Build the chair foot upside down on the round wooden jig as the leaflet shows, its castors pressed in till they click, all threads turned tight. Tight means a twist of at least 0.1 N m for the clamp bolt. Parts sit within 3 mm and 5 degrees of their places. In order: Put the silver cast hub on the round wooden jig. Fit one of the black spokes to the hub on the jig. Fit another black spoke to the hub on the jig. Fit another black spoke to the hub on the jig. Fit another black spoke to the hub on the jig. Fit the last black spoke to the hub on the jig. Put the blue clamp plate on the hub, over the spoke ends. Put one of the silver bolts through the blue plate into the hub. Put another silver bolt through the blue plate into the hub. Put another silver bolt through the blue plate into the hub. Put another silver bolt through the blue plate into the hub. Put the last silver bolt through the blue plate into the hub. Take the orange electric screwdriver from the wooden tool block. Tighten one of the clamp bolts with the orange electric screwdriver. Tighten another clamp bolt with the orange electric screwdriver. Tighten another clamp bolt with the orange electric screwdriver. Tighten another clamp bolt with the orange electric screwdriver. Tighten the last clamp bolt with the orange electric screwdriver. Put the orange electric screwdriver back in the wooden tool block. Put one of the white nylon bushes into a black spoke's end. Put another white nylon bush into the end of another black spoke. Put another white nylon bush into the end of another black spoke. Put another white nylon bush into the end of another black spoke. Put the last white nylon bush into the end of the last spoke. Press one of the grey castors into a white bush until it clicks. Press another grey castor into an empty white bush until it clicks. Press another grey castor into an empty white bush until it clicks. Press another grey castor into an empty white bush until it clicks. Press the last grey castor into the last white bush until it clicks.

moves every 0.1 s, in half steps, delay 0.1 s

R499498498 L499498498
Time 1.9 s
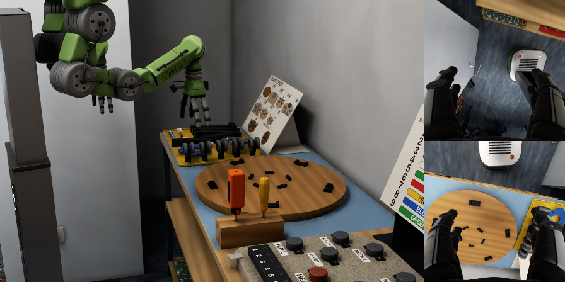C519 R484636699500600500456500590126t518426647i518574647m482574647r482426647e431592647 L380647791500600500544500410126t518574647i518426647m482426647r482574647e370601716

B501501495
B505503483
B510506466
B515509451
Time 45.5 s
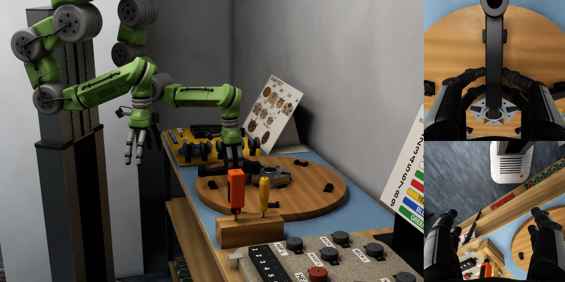C519 R448643630500600500531500595126t518426647i518574647m482574647r482426647e376602646 L517675685506600501477500597023t519519645i518479645m482479645r482521646e448612725

L498508499
L498508499
L498508501
L499508502
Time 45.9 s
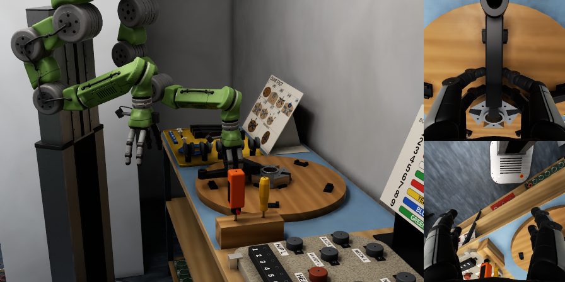C519 R448643630500600500531500595126t518426647i518574647m482574647r482426647e376602646 L517677685506600501477500597023t519519645i518479645m482479645r482521646e448613725

L499508502
L498508501
L498508499
L498508499
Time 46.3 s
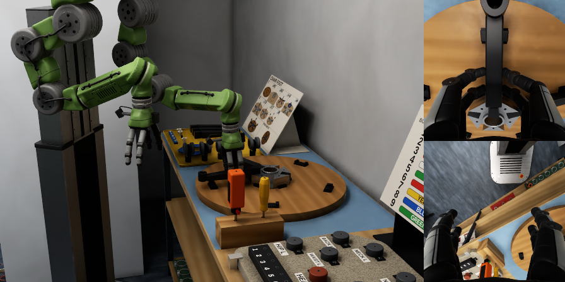C519 R448643630500600500531500595126t518426647i518574647m482574647r482426647e376602646 L518679685506600501477500597023t519519645i518479645m482479645r482520646e448613725

L498508501
L498508501
L498508501
L498508499
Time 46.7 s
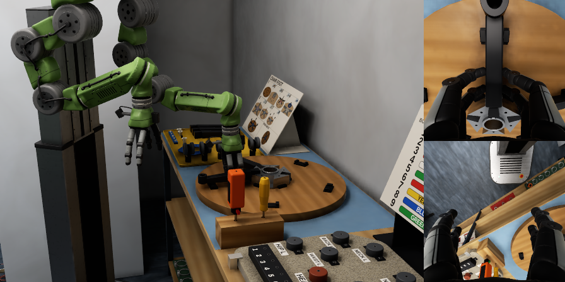C519 R448643630500600500531500595126t518426647i518574647m482574647r482426647e376602646 L517682685506600501477500597023t519519645i518479645m482479645r482520646e448614725

L498508499
L499508502
L499506502
L498504499
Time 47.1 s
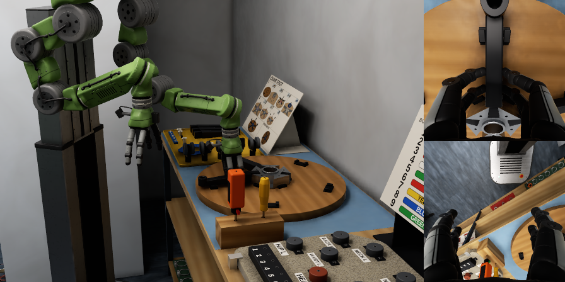C519 R448643630500600500531500595126t518426647i518574647m482574647r482426647e376602646 L518684685506600501477500597023t519519645i518479645m482479645r482520646e448614724

L498500499
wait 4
L498498501
L497500503
hold
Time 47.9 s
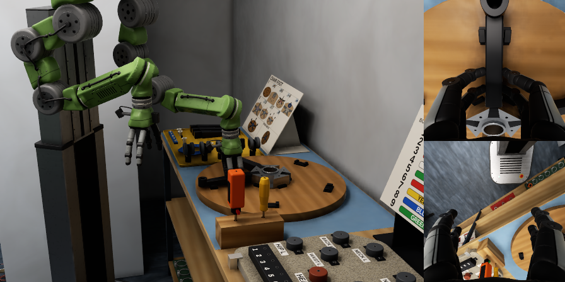C519 R448643630500600500531500595126t518426647i518574647m482574647r482426647e376602646 L517684685506600501477500597023t519519645i518479645m482479645r482520646e448614724

hold
Lt500479490i500532484m500533484r500467484
L498496501t500493497i500512496m500512496r500488496
Lt500501500i500500501m500500501r500500501
L499496502t500501500i500499500m500499500r500501500
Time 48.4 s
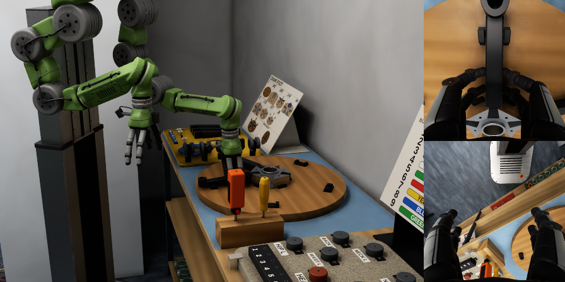C519 R448643630500600500531500595126t518426647i518574647m482574647r482426647e376602646 L517684685506600501477500597025t518520645i518479646m482478646r482521646e448614725

L499488502t500501500i500499500m500499500r500501500
L498478501t500501499i500498499m500499499r500501499
L498470499t500502499m500499499r500502499
L498472499t500502500i500498500m500499500r500503500
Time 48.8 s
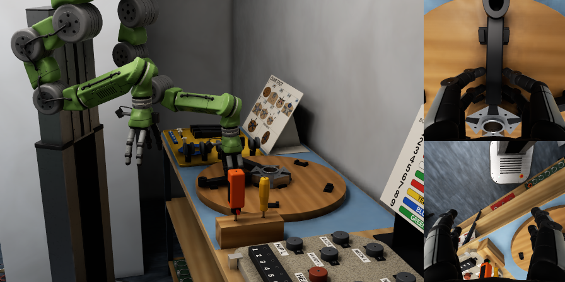C519 R448643630500600500531500595126t518426647i518574647m482574647r482426647e376602646 L517682686506600501477500597029t518522645i518477646m482476646r482523647e448614725

L498484501t500503501
Li500498501m500499501
Lt500502501
Lr500501500
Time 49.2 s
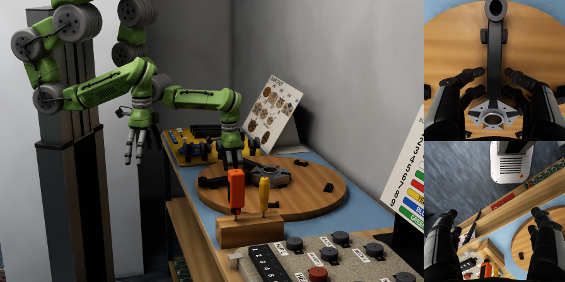C519 R448643630500600500531500595126t518426647i518574647m482574647r482426647e376602646 L517678686506600501477500597035t518525646i518474647m482474646r482526646e448613725

L500496500m500499500
L500478500t500501500
L498456501
L498434501
L498416501
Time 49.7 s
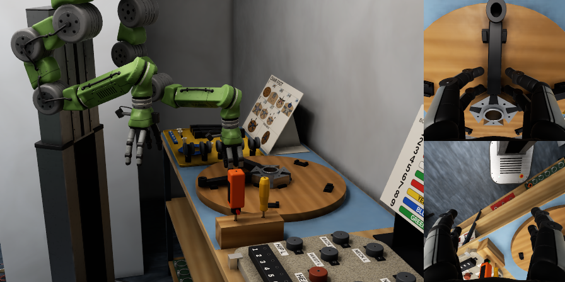C519 R448643630500600500531500595126t518426647i518574647m482574647r482426647e376602646 L517674685506600501477500597036t519526646i518474647m482473646r482526646e448612725

L500396500499500502500
L500386500
L500390500
L499402502e515460491
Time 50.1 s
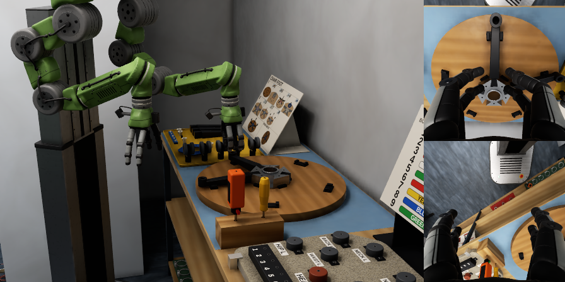C519 R448643630500600500531500595126t518426647i518574647m482574647r482426647e376602646 L517653685506600500477501597036t518527646i518474647m482473646r482526646e449604724

L498422501
L500440500
L500468500
L499488502
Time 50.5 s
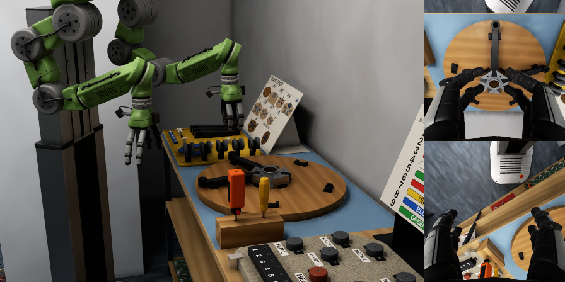C519 R448643630500600500531500595126t518426647i518574647m482574647r482426647e376602646 L517635685506600500477501597036t518527646i518474647m482473646r482526646e451596723

hold
hold
hold
R498506501e500506500 L498506499e500508500
R498516501e500518500 L498516499e500518500
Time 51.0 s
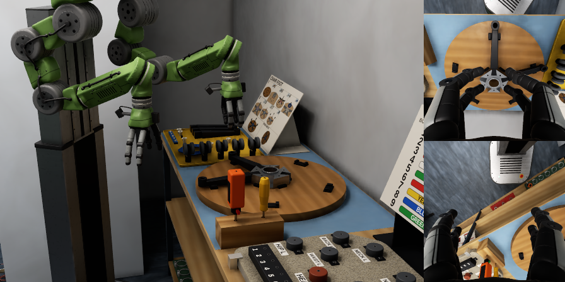C519 R448643630500600500531500595126t518426647i518574647m482574647r482426647e376602646 L517634686505600501477500597036t519527646i518474647m482473646r482526646e451595723

R498528501e500530500 L498528501e500530500
R500538500e500540500 L499538502e500540500
R500548500e500548500 L499550502e498548499
R499556502e498552499 L500556500e498552501
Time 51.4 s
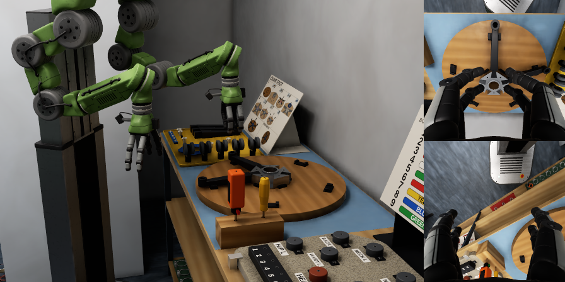C519 R448649630500600500531500595126t518426647i518574647m482574647r482426647e376608646 L517640686505600501477500597036t518527646i518474647m482473646r482526646e451602723

R498552501e498550499 L498550499e498550499
R498546499e500546500 L498544501e498546499
R498542499e500544500 L498544501e498544499
R498542501e500544500 L498544501e500544500
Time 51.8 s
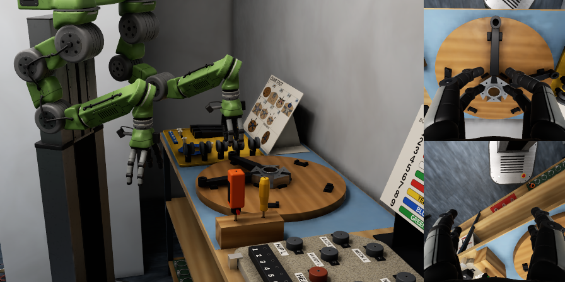C519 R448660630500600500531500595126t518426647i518574647m482574647r482426647e376618646 L517651685505600501477501597036t518527646i518474647m482473646r482526646e451612723

R499544502e500546500 L499544502e500546500
R499546502e500546500 L499544502e500546500
R498544499e500544500 L500544500e500544500
R498540499e500542500 L498540499e500542500
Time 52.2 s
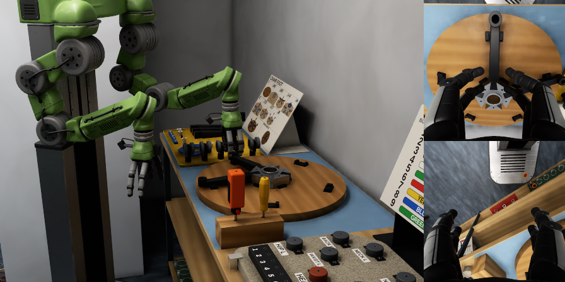C519 R448670630500600500531500595126t518426647i518574647m482574647r482426647e376628646 L517661686505600501477500597036t518527646i518474647m482473646r482526646e451622723

R498540499e500542500 L498540501e500542500
R499540502e500542500 L498540501e498542499
R498540501e500542500 L498540501e500542500
R498538501e500540500 L498538499e500540500
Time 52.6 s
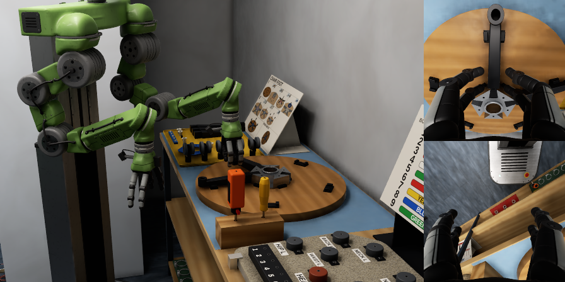C519 R448679630500600500531500595126t518426647i518574647m482574647r482426647e376637646 L517670686505600501477500597036t518527646i518474647m482473646r482526646e451631723

R498532499e500534500 L500530500e500536500
R500520500e502524499 L500518500e502526499
L498508501e500510500
Re501502498 L498502501e500502500
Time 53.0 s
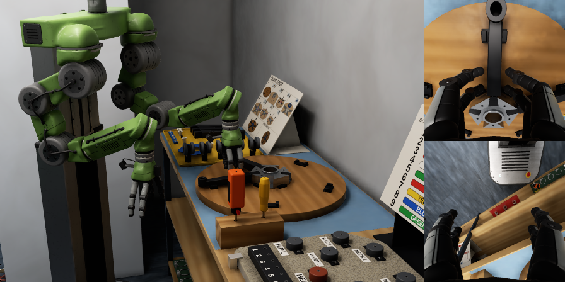C519 R448686629500600500531501595126t518426647i518574647m482574647r482426647e376645646 L517677685505600501477500597036t519527646i518474647m482473646r482526646e452639723

R498500501
hold
hold
L508482510i500501500m500501500r500499500
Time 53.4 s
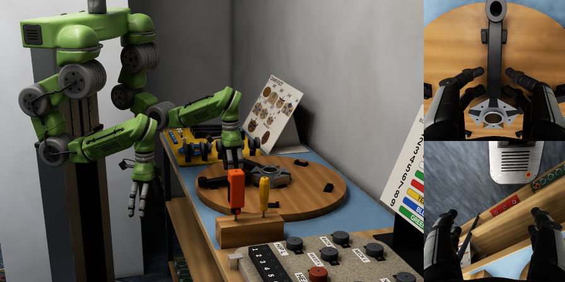C519 R448686630500600500531500595126t518426647i518574647m482574647r482426647e376645646 L517677686505600501477500597036t518527646i518474647m482473646r482526646e451639723

L521466524t500496500i500506499m500506499r500494499
L538462545t500499500i500501500m500501500r500499500
L549466565499500502500i500499500
L558470586
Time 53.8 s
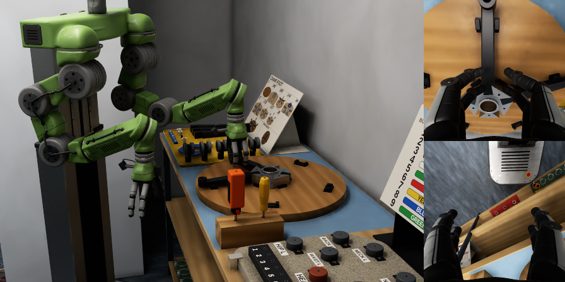C519 R448686630500600500531500595126t518426647i518574647m482574647r482426647e376645646 L523671692505600500477501597032t518525646i518477646m482476646r482524646e454635723

L562474603499500502500
L560480617
L553484621501498502500
L542490625
